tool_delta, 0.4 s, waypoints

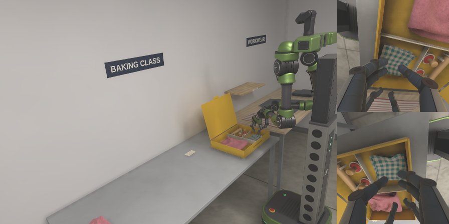R 795 906 1971, -22 98 -5, 57 9 -82, 20, tips 0 -19 146, 12 18 147, -12 18 146. L 718 908 1897, 6 98 20, -78 -8 62, 21, tips 0 20 145, 12 -19 147, -12 -18 146. Base. Camera 1040, -3 32 95, 99 10 0

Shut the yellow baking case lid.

R499499484502500500499t500500500i500500500m500500500 L500501484499500500499t500500500i500500500m500499501 B500500500
